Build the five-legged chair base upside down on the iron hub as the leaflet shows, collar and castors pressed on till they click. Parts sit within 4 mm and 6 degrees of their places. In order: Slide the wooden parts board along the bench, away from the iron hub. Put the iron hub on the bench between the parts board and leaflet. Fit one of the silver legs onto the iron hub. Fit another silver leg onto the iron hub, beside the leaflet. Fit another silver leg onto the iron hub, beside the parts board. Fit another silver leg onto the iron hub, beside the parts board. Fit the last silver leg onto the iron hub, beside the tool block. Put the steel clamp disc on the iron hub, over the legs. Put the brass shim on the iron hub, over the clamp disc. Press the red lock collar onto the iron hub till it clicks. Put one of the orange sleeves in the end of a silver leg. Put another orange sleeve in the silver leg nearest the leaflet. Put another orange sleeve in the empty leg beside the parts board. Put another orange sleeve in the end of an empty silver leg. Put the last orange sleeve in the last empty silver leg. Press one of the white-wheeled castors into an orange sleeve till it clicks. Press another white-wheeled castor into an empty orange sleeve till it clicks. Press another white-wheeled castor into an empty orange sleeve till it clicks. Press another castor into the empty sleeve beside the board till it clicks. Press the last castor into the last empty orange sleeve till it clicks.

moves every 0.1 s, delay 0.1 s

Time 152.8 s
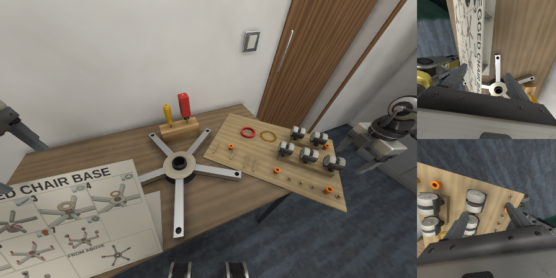C546 R622602322499600500507500400084e625535251 L408559287500600500488500599084e368529233 E500546

hold
hold
B501500504
B507500517
B515500534
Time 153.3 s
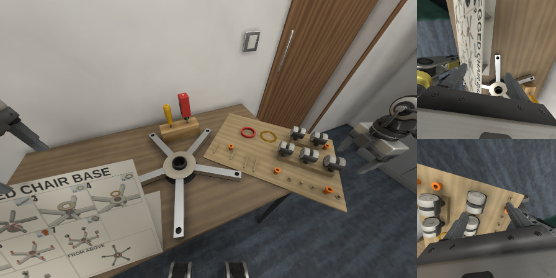C546 R623602322500600500507500400084e625535253 L408559287500600500488500599084e367529232 E500546

R499500502 L499501501 B522501549
R498500502 B527502560
L499500499 B530502565
R499500501500499499500 B529502565
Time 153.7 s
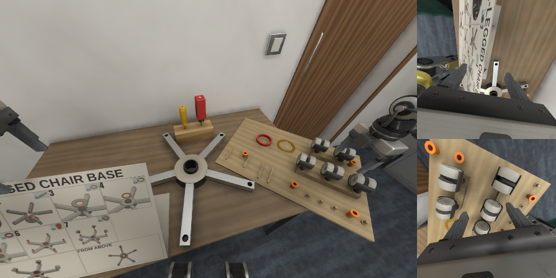C546 R622602323499600500507500400084e624535256 L408559287500600500488500599084e367529231 E500546

L500500500 B526501559
B521501548
B515500533
R501500498 L501500500 B507500516
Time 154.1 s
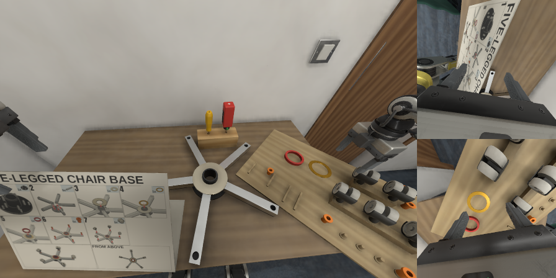C546 R622602323500600500508500400084e625535253 L408559287500600500488500599084e368529232 E500546

R502500498
hold
hold
L500500501
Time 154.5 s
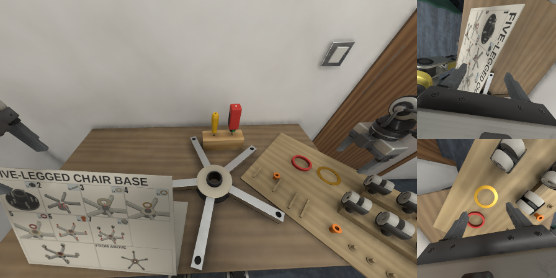C546 R623602322500600500508500400084e625535251 L408559287500600500488500599084e368529233 E500546

R500500500
R500500499500501500500
hold
hold
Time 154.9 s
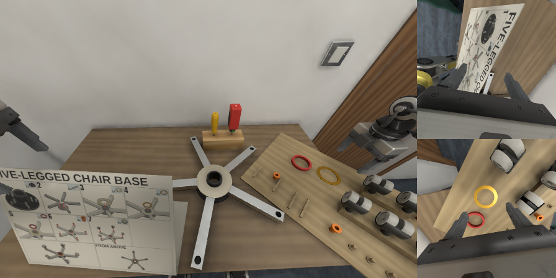C546 R623602322500600500507500400084e625535251 L408559287500600500488500599084e368529233 E500546

R500512501500500500516
R499525501
R499537502
R499542503
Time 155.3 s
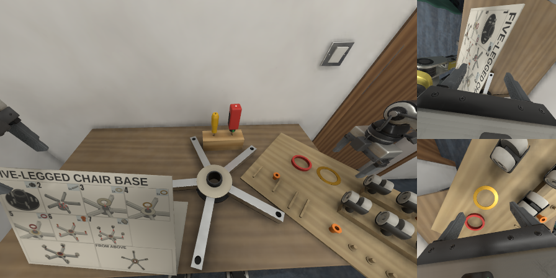C546 R622609322500600500507500400100e624537253 L408559287500600500488500599084e368529233 E500546

R499537502500499500500
R499526501
R500512501
hold
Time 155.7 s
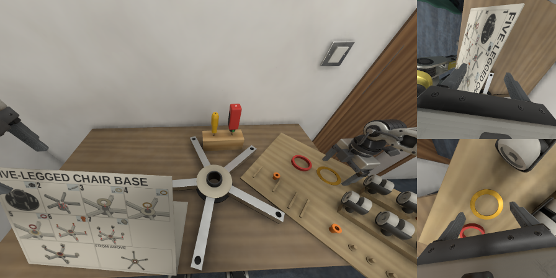C546 R622623323500600500508500400100e623541257 L408559287500600500488500599084e368529233 E500546

R500500500
hold
hold
R499508499
R498516499
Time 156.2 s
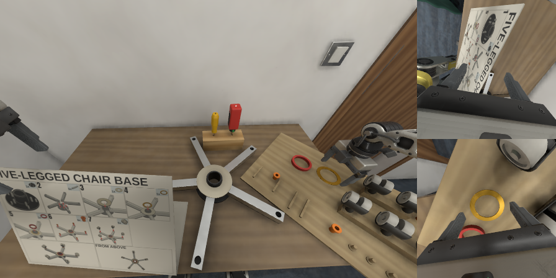C546 R622623323500600500508500400100e623542257 L408559287500600500488500599084e368529233 E500546

R498517500
R499512500
R500507500
R500502500501500500500
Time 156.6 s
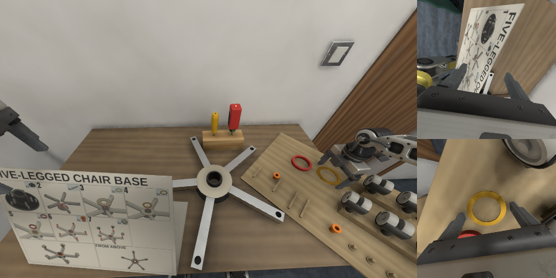C546 R621630323500600500508500400099e622544258 L408559287500600500488500599084e368529233 E500546

hold
hold
R500502500500500500460
R500502500500500500460
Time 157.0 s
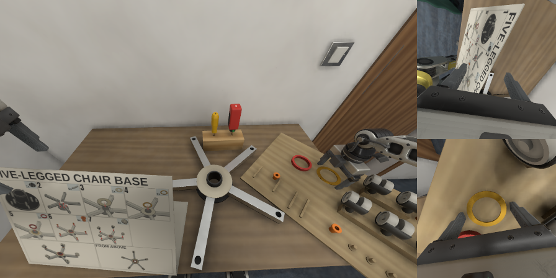C546 R621630323500600500508500400097e622544258 L408559287500600500488500599084e368529233 E500546

R500502500500500500460
R500502500500500500490
R500500500500500500490
R498489499500500500490
R493476499500499500500
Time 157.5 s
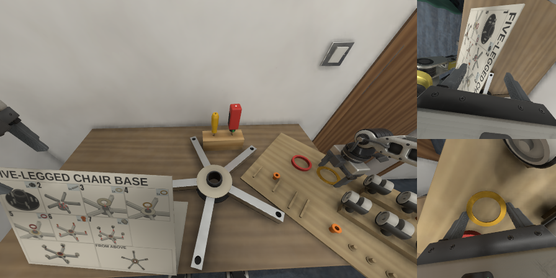C546 R621628323500600500508500400085e622543257 L408559287500600500488500599084e367529233 E500546

R478468499500497500500
R461470498500495501500
R449478497500494501500
R444488496500493500500
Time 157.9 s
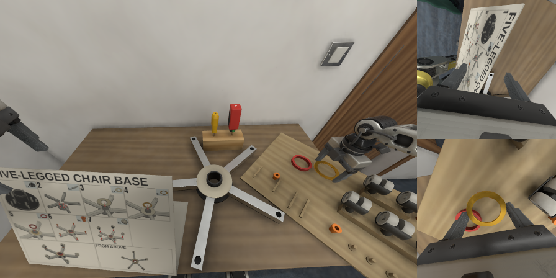C546 R606616322500600500514500401085e624540255 L408559287500600500488500599084e368529233 E500546

R442495496500493500500e495501514
R441498496500493500500
R441499496500492500500
R441499496499492501500
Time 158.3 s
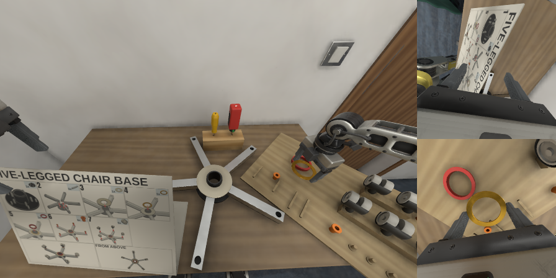C546 R581615320500600501525500403085e621541262 L408559287500600500488500599084e368529233 E500546

R442499496499493501500
R442499496500493500500
R441499496500492500500
R441498496500492501500e473509533
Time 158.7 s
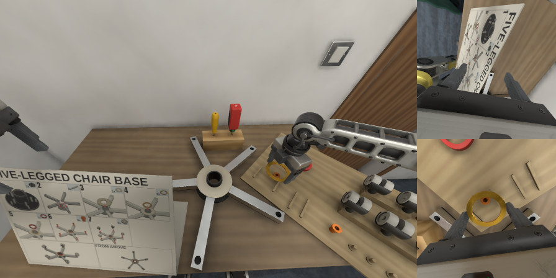C546 R556614318500600500536500407085e612547275 L408559287500600500488500599084e368529233 E500546

R441498496500493501500
R441499496500493500500
R442499495500492500500
R442499496500492501500
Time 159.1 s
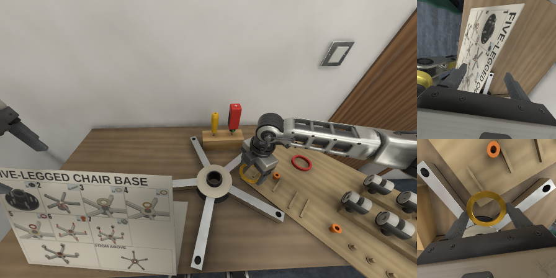C546 R530614316500600500546500411085e597551289 L408559287500600500488500599084e368528233 E500546

R444499496500493501500
R449499496500494500500
R461499497501495500500e466501515
R473499498501496500500
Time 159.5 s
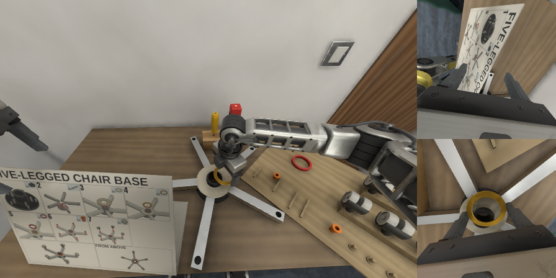C546 R509613315500600500554500416085e579554298 L408559287500600500488500599084e368529233 E500546

R483499499
R488499499500499501500
hold
R498500500
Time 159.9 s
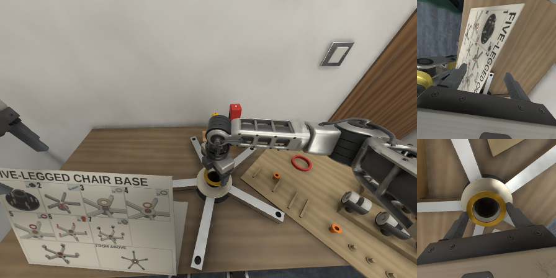C546 R503613314499600500556501417085e574554300 L408559287500600500488500599084e368529233 E500546

hold
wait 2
R500506500499500499500
R499513499
R499515499
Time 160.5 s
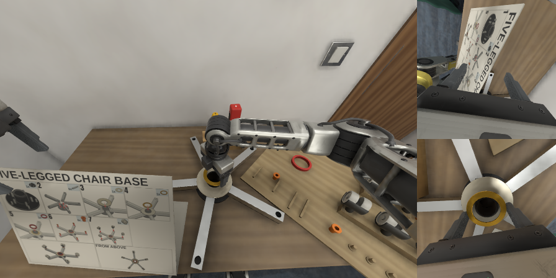C546 R503615315500600499556500417085e573555300 L408559287500600500488500599084e368529233 E500546

R500513500
R500512500
R500511500
R500507500
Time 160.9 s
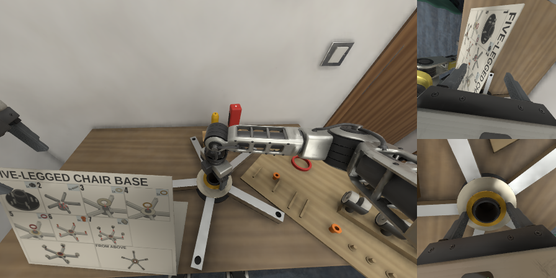C546 R503621314500600499556499417085e573558299 L408559287500600500488500599084e368529233 E500546

hold
R500501500500500499500
hold
hold
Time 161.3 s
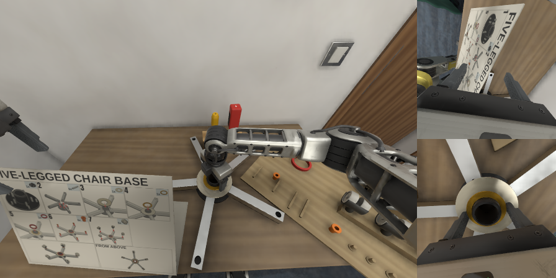C546 R503622315501600500556500417085e572558299 L408559287500600500488500599084e368529233 E500546

R500501500499500500513
hold
hold
hold
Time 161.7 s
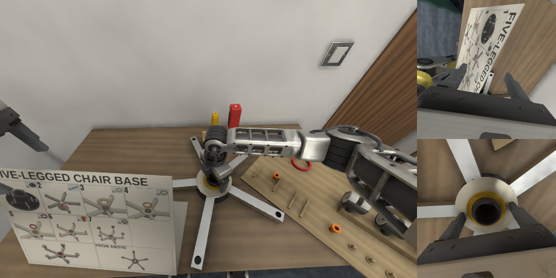C546 R503622315500600500556500417097e573558299 L408559287500600500488500599084e368529233 E500546

R501499500
R504489502500500500500
R510478507
R525479518
R540487528
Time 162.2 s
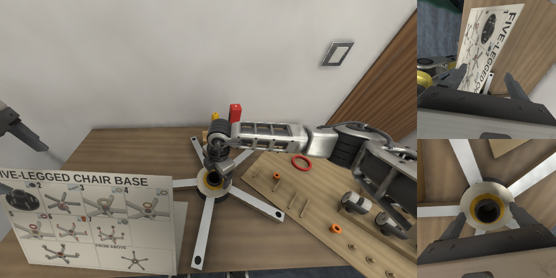C546 R508615318500600500556500417098e578554299 L408559287500600500488500599084e368529233 E500546

R548495534
R550501535
R551504531
R554505527500499500500
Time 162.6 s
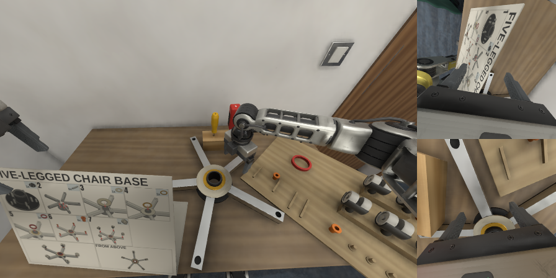C546 R529615332500600500556500417098e590551294 L408559287500600500488500599084e368529233 E500546

R557506521
R559506515
R560505510
R560505506
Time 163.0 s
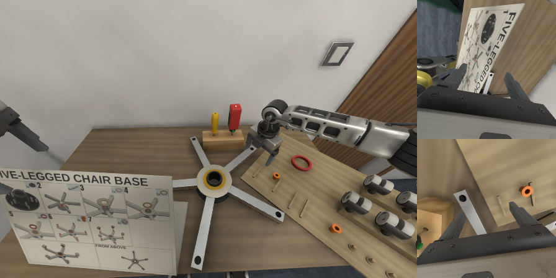C546 R555617340500600499557500418098e601549286 L408559287500600500488500599084e368529233 E500546

R560505502e524492479
R561505500e522492479
R560505498e520494478
R559506495e517495480
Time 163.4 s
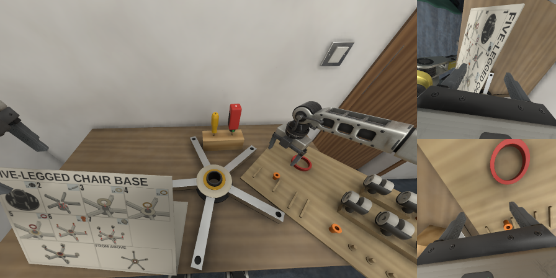C546 R581619340500600499557500418098e611546277 L408559287500600500488500599084e368529233 E500546

R554505495
R545503495
R526502496
R509501498
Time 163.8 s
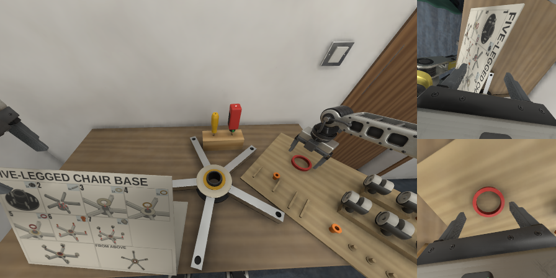C546 R599621338500600500557500418098e615545271 L408559287500600500488500599084e367529233 E500546

hold
hold
hold
R499510500500500500494
R499519500
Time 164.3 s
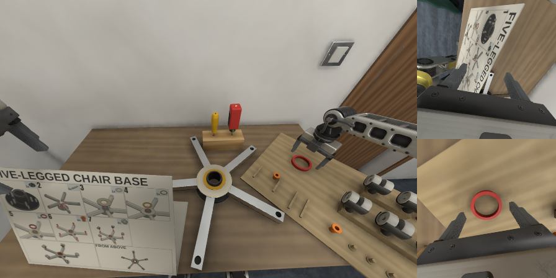C546 R600621338500600500557500418098e615545271 L408559287500600500488500599084e368529233 E500546

R500520500
R500515500
R500508500
hold
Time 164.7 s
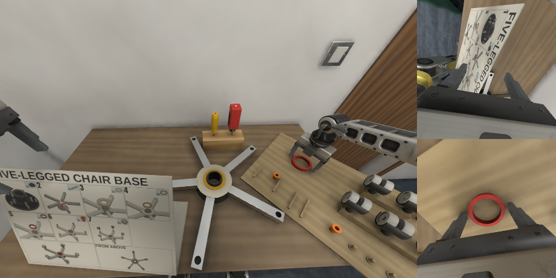C546 R600629338500600499557500418092e614548272 L408559287500600500488500599084e368529233 E500546

hold
R500500500501501500460
R500500500501501500460
R500500500500500500460
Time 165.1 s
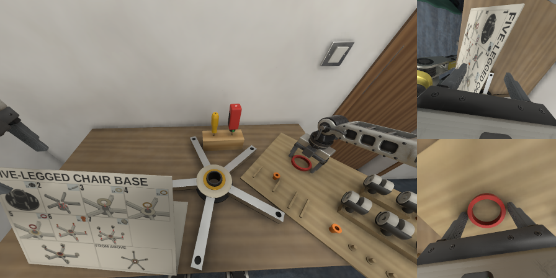C546 R600629338500600500556500417076e614548272 L408559287500600500488500599084e368529233 E500546

R500500500500500500490
R500498500500500500490
R498486499500500500490
R493473498
R477469495
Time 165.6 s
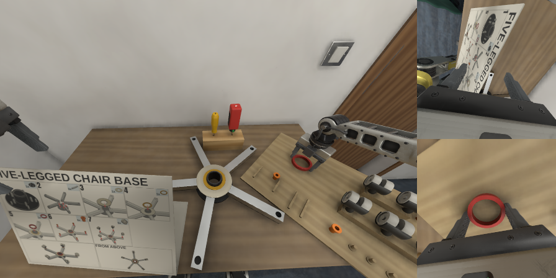C546 R599625337500600500556500417076e615546270 L408559287500600500488500599084e368529233 E500546

R460471491
R448480488
R443490486
R441496486
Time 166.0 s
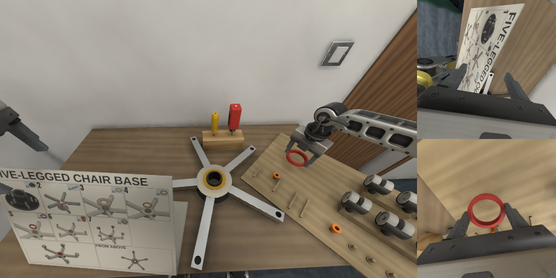C546 R581615333500600501556500417076e615544272 L408559287500600500488500599084e368529233 E500546

R441498486
R441499486e483505521
R441500486e479505524
R441499487
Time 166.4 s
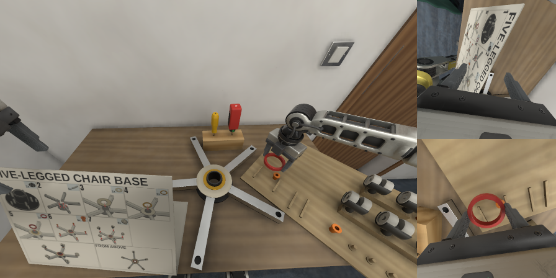C546 R556614327500600500556500417076e607546281 L408559287500600500488500599084e368529233 E500546

R441499486
R441499486
R442500487
R442500487
